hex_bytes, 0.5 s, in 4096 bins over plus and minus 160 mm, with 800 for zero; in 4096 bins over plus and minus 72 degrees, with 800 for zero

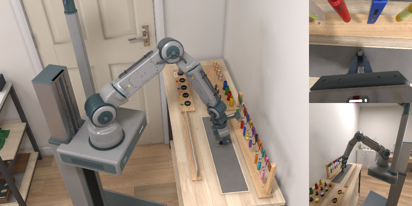R 256 1197 1175, 21 98 5, 20 1 -98, 16. Base. Camera 1218, -5 62 78, 100 7 0

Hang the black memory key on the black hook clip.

8768E462B7BA8AB5C1FFF800800800
